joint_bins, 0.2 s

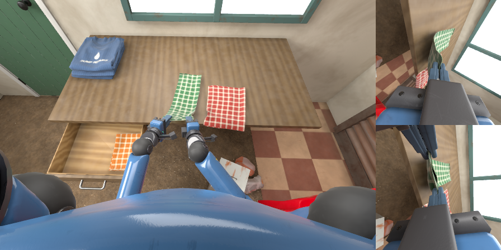R joints -41 -11 113 -36 -48 -45, 488 15 918, 87 19 -45, 46 0 89, 3. L joints -8 -21 119 18 -36 79, 492 113 913, 84 -31 -44, 46 0 89, 6. Torso joints 688. Base. Camera 94 3 1595, 47 2 -88, 4 -100 0

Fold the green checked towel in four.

129 133 148 148 99 106 0 129 132 149 119 93 143 5 128 128 128 128
